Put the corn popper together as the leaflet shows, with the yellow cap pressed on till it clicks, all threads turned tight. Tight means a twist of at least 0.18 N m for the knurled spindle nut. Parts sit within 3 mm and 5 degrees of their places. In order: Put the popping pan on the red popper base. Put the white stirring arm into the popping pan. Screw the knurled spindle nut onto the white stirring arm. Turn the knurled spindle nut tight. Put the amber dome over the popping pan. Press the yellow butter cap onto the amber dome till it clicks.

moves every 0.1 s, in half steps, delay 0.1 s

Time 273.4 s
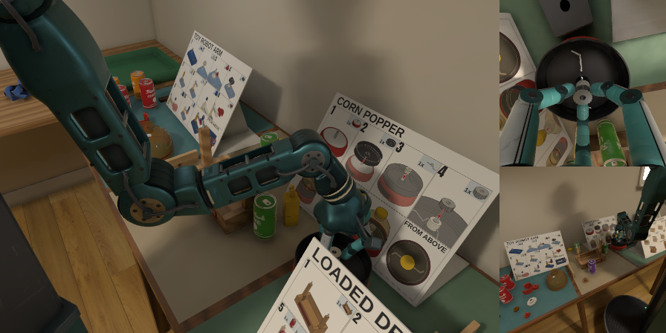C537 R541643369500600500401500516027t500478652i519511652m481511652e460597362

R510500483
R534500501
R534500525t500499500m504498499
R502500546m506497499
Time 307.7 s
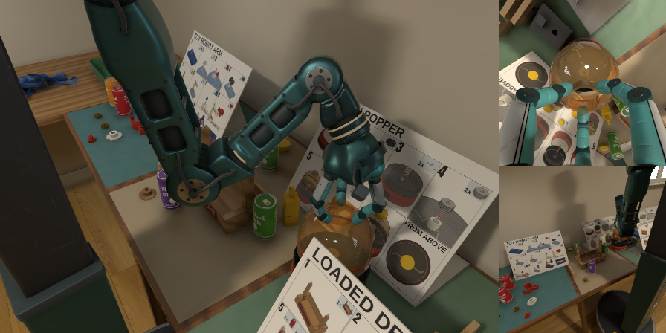C537 R541614367500600500420500560040t500474652i526515652m475514652e476598374

R500502500i471488485m529487485
R500514500i471488485m529487485
R498530501i471488486m529487485
R498534501i471488486m529487485
R498532501i471488486m529487485
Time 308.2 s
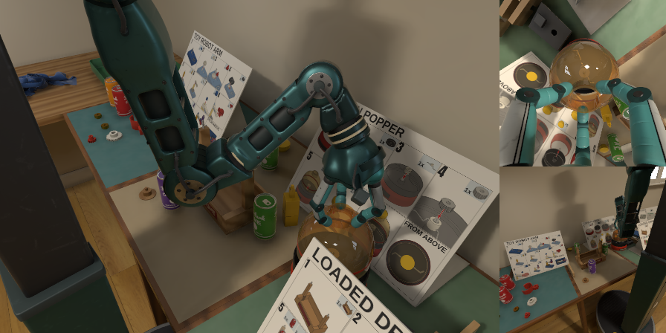C537 R541617367500600499420500560040t500474652i526515652m475514652e474598374

R500526500i471488486m529487485
R500522500502502499500i471488486m529487485
R500520500i471489486m529487485
R500518500i471489486m529487485
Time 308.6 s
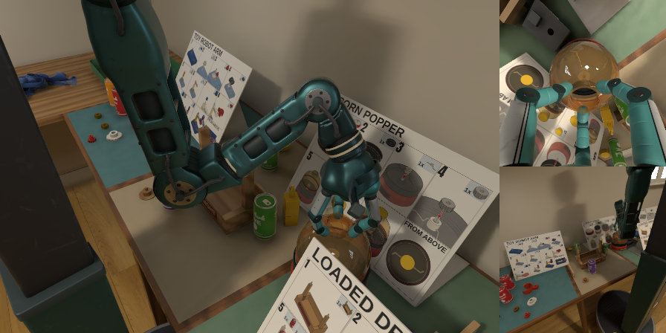C537 R541623367500600500420500560040t500474652i526515652m475514652e471599374

R498518501i471489485m529487485
R500514500t500519492i471489486m529487485
R500510500i471489486m529487485
Ri471489486m529487485
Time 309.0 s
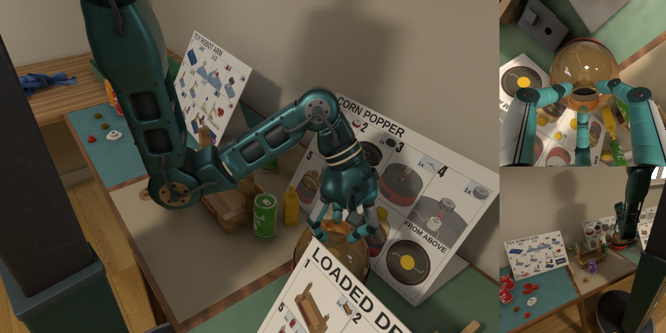C537 R541626367500600500421500561040t500474652i526515652m475514652e469599374

Ri471489486m529488486
R500500500i471489486m529488486
Rt500515494i478491490m522490490
Rt500505498i492497497m508497497
Rt500499500i501500500m499500500
Rt500499500
Rt500498500i501501500m499501500
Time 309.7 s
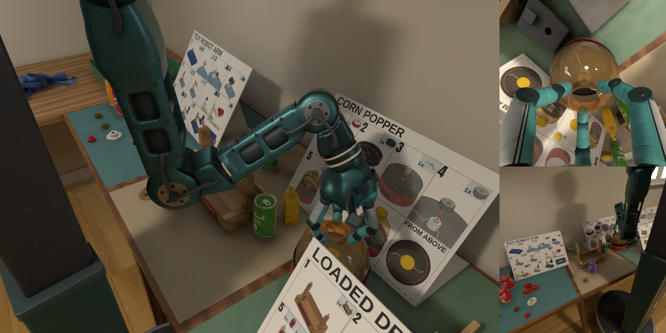C537 R541627367500600500421500561044t500473652i528516652m473515652e468599374

Rt500498500i501501500m499501500
Rt500493500i505503500m496503500
Rt500492500i506503500m495503500
Ri504502500
Ri501500500
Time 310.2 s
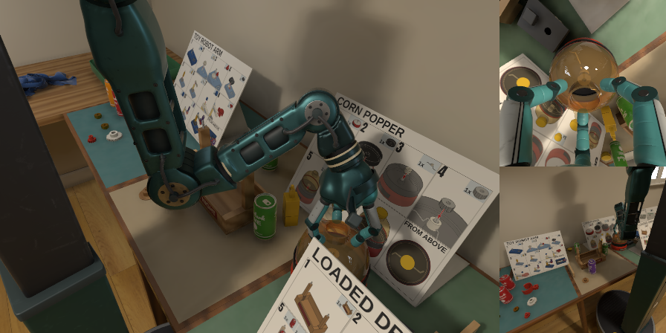C537 R541627367500600500421500561056t500465652i533519652m469518652e468599374

R500496500t500496500i501500500m497502500
R500476500t500495500i502501500m496502500
R499452504500498500500
R495436529500490500500
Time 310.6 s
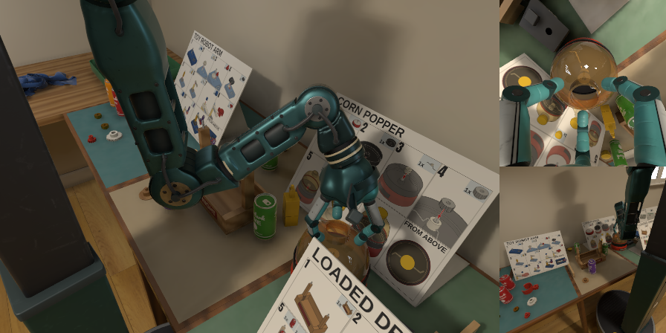C537 R541624367500600500421500561064t500460652i534520652m465520653e469599374

R491436558500482500500
R485454589500474500500
R482476607500468500500
R479492616500464500500
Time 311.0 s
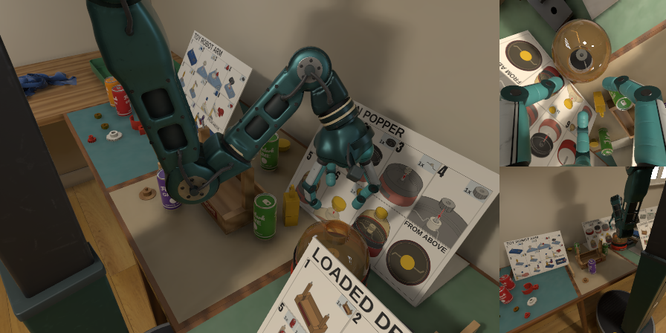C537 R539613381501600500413501549066t500458652i535520652m464521653e475598376

R479498616500464500500
R477500617502466499500
R477500617502466499500
R480500618503464501500
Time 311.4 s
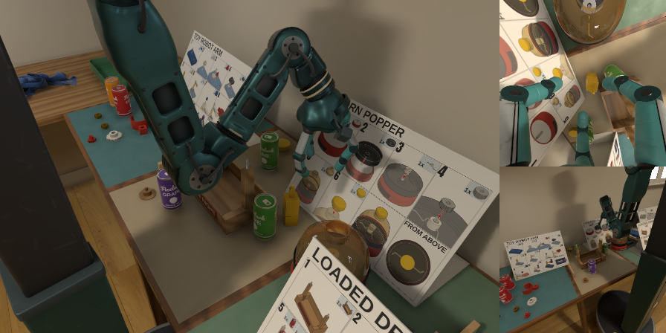C537 R535612404502600500403502526066t500458652i535520652m464521653e475598382

R480500618503464501500
R480498618503464501500
R480498618502464499500
R483498617504464499500
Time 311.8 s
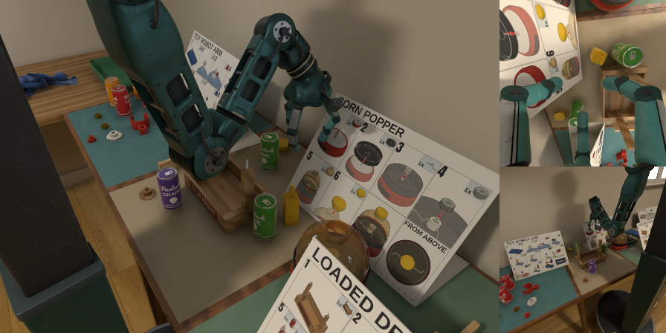C537 R531612429501600500400501501066t500458652i535520652m464521653e477596390

R485500616504464499500
R488502618504464499500
R490508619504464499500
R494518618505462496500
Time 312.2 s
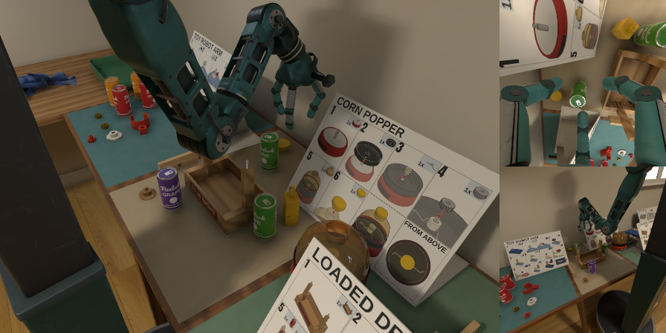C537 R528612453502600502403502475066t500458652i535520652m464521653e479593401

R499530612505462496500
R500550603504464499500
R499568593502466499500
R496584577500470500500
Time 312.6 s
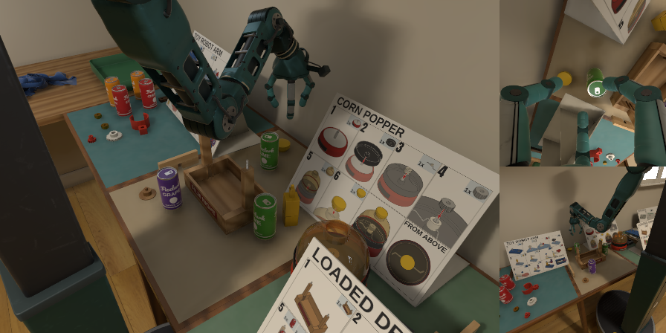C537 R527619475503600503413504451066t500458652i535520652m464521653e481588410

R495590563500474500500
R496588546498478501500
R497582535499482503500
R498572526499488503500
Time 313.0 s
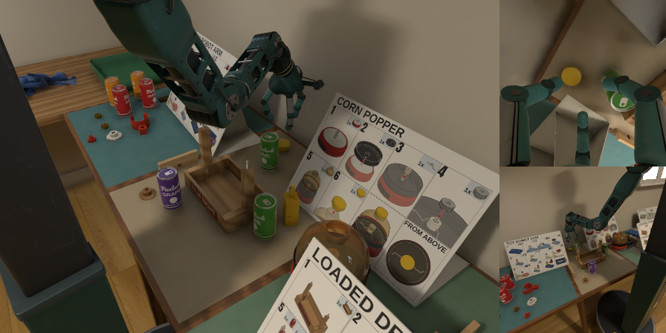C537 R526637487501600501423502436066t500458652i535520652m464521653e482585416

R498562520500490500500
R499550515500492500500
R499540509500494500500
R499520504
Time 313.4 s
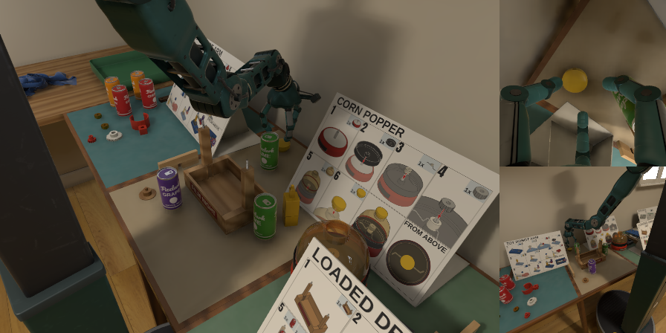C537 R525649491500600500428500431066t500458652i535520652m464521653e484582420

R500508500
hold
hold
hold
R500498500e500506500
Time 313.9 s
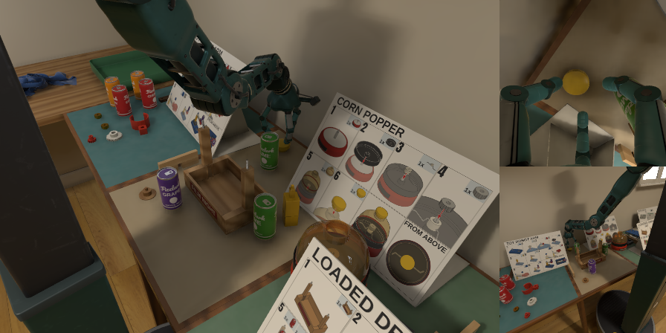C537 R525650492500600500428500430066t500458652i535520652m464521653e484581421

Re499516498
Re499526498
R500502500e499528498
Re500520500
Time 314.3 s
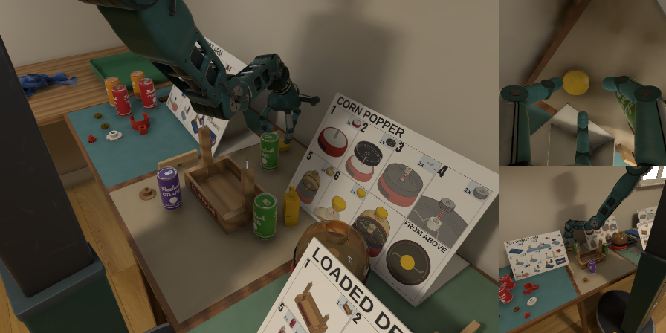C537 R525650492500600500428500430066t500458652i535520652m464521653e484584421

hold
R500498500
hold
hold
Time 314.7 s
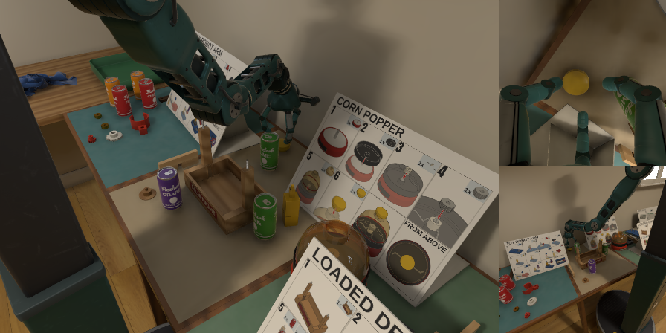C537 R525650492500600500428500430066t500458652i535520652m464521653e484586420

hold
R504516511499508503500
R505534522499514503500
R505542522500514500500
R502542514500510500500
